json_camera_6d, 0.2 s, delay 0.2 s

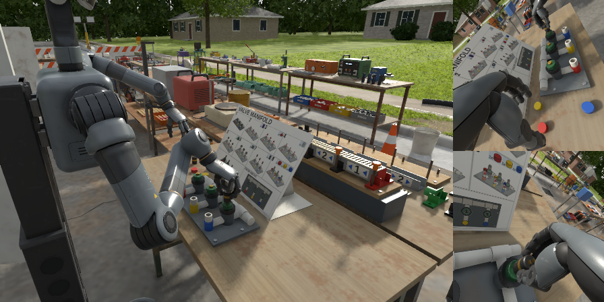R 2 149 1002, 0 92 39, 96 10 -25, 24, tips 18 27 124, 25 67 125, 6 67 124, -13 42 56. L -234 -70 1350, 1 92 39, -85 -20 48, 69, tips 17 -4 124, 27 -89 125, 6 -90 125, -13 -40 66. Base. Camera 665, 0 -92 -39
{"right": {"position": [0.002, 0.149, 1.002], "rotation": [0.272, -0.377, 0.885, 0.962, 0.102, -0.252], "gripper": 0.024, "thumb": [0.018, 0.027, 0.124], "index": [0.025, 0.067, 0.125], "middle": [0.006, 0.067, 0.124], "ring": [-0.013, 0.042, 0.056]}, "left": {"position": [-0.234, -0.070, 1.350], "rotation": [-0.520, 0.335, -0.786, -0.854, -0.198, 0.481], "gripper": 0.069, "thumb": [0.017, -0.004, 0.124], "index": [0.027, -0.089, 0.125], "middle": [0.006, -0.090, 0.125], "ring": [-0.013, -0.040, 0.066]}, "base": [0.000, 0.000, 0.000]}

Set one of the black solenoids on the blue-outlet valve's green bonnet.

{"right": {"position": [0.002, 0.149, 1.001], "rotation": [-0.215, -0.379, 0.900, 0.977, -0.088, 0.196], "gripper": 0.040, "thumb": [0.017, 0.018, 0.124], "index": [0.026, 0.075, 0.125], "middle": [0.006, 0.074, 0.124], "ring": [-0.013, 0.042, 0.063]}, "left": {"position": [-0.234, -0.071, 1.349], "rotation": [-0.520, 0.336, -0.785, -0.854, -0.198, 0.481], "gripper": 0.069, "thumb": [0.017, -0.004, 0.124], "index": [0.027, -0.089, 0.125], "middle": [0.006, -0.089, 0.125], "ring": [-0.013, -0.041, 0.066]}, "base": [0.000, 0.000, 0.000]}
